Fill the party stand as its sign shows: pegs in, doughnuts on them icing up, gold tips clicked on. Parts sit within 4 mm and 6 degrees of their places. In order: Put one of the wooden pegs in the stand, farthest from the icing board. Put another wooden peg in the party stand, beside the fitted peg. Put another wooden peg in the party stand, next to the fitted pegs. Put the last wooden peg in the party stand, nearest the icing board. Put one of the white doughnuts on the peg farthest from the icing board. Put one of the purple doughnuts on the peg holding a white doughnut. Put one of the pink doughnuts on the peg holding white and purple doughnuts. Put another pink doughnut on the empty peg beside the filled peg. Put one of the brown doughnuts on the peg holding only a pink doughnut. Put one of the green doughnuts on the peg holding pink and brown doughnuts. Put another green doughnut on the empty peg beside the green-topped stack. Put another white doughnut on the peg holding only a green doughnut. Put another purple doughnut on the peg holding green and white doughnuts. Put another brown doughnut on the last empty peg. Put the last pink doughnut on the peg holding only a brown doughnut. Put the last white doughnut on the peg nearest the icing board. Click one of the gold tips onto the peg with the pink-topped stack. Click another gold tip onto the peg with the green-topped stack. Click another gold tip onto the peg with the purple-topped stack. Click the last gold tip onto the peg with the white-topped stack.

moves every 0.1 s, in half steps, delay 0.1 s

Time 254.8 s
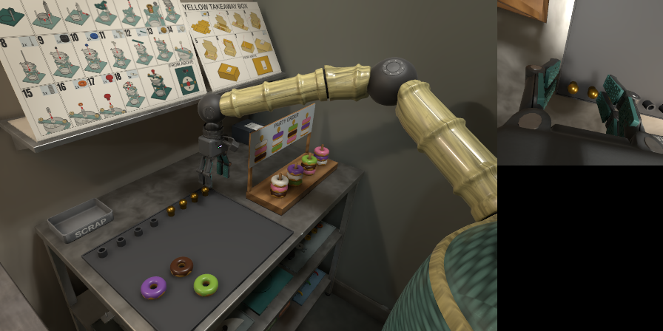C530 R473638477501600499437500422070e583553448

R474538526
R491524513
R498510506
hold
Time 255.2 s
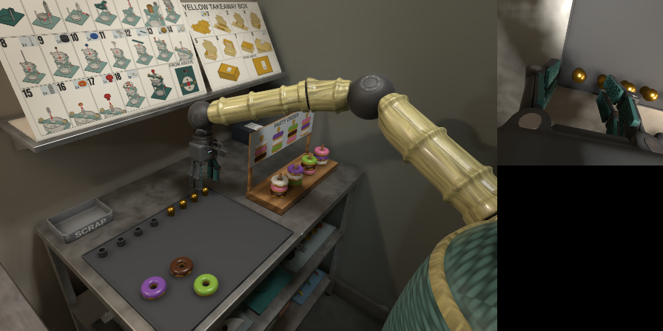C530 R468645482501600500437500422070e579558448

hold
hold
hold
R500500500500500500468
hold
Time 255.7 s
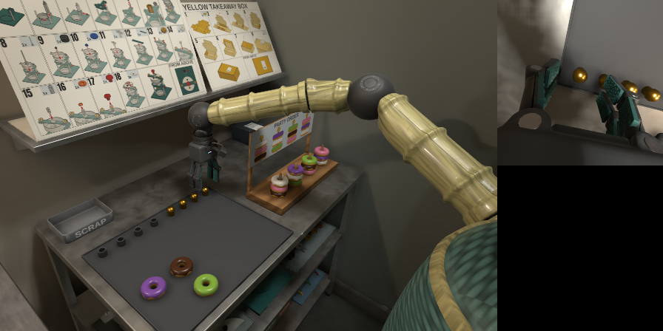C530 R468645482500600500437500422070e579558448

hold
hold
R500500500
R500512500
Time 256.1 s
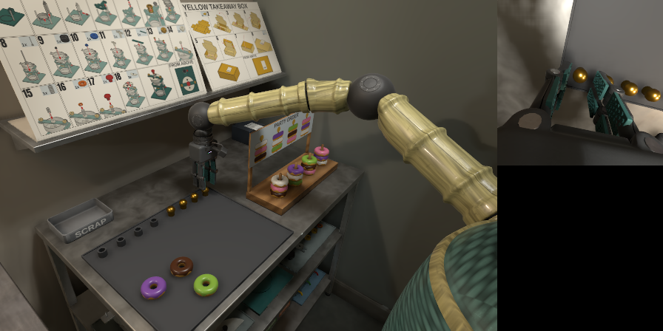C530 R468645482500600500437500422038e579558448

R500524500e501518508
R500532500
R502532501
R501528498
